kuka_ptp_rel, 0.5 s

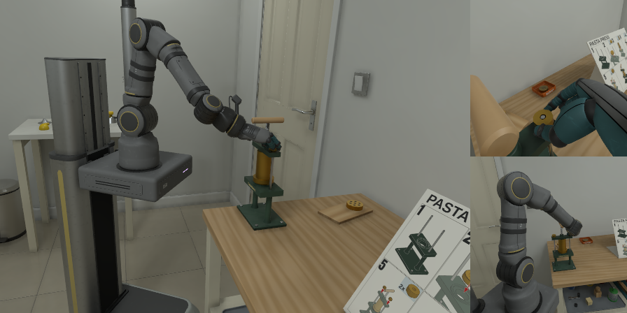R joints -2 4 -24 129 100 36 -57, 508 -22 251, 37 70 -61, 88 -47 0, 9, tips 11 25 104, 13 57 105, 5 37 53. Torso joints 541. Base. Camera 649 -935 503, -25 92 -30, 96 28 5

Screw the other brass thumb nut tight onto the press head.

PTP_REL {A1 -1.41, A2 -2.56, A3 1.38, A4 2.82, A5 9.63, A6 -5.99, A7 -5.54}
GRIP(0.0)
